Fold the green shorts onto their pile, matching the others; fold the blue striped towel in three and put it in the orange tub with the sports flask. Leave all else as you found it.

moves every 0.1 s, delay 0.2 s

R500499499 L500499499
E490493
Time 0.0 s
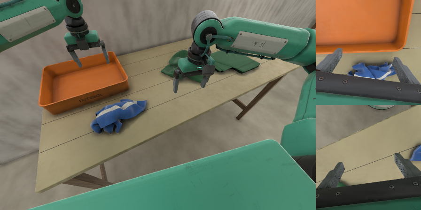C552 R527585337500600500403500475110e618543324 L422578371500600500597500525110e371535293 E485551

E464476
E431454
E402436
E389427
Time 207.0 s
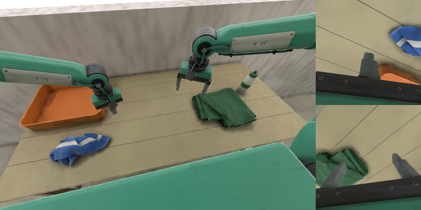C552 R531597344501600500405500532100e618523316 L442620330500600500411500455000e368524290 E488552

L478495494500503500529
L467493491500505500500
L461492490500506500518
L458492490500506500500e472502467
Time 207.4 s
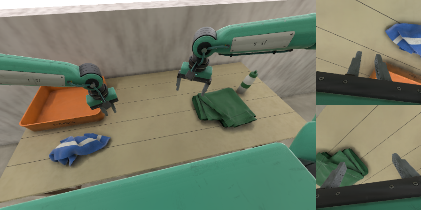C552 R531597343500600500405500532100e618523316 L434619328500600500409500459029e362525284 E488552

L458492490500506500518e475501466
L459492490500506500500e475506465
L459491490500506501518e473517464
L458491490500506501500
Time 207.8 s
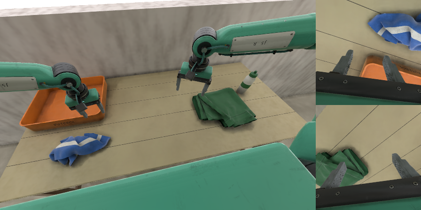C552 R531597344500600500405500532100e618523316 L419616325501600500406501466065e353525272 E488552

L458492490500505501518
L459492490500505501500
L461492490500506500508
L469493492500505500500
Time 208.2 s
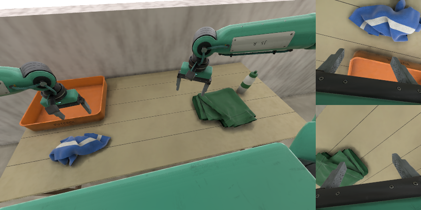C552 R531597344500600500405500532100e618523316 L401612322500600500403500474101e343531256 E488552

L479495494500503501500
L489497497
hold
L500499500500500500500
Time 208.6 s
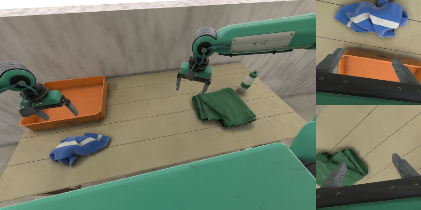C552 R531597344501600500405501532100e618523316 L389610319500600500402500481110e338535244 E488552

hold
hold
R490500495 L498498498500499500500
R478501492 L494496497500498500500
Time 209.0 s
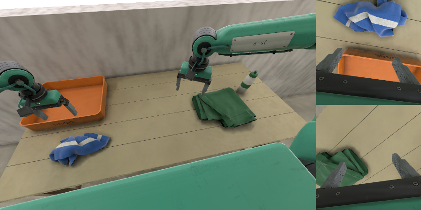C552 R531597344501600500405501532100e618523316 L389610319500600500402500481110e337535243 E488552

R467503489 L490495497500496500500e497506493
R461504487500501500500 L488494497500495500500e497508493
R458505486 L488494498500495500500
R459506486e458493521 L488494498500495500500
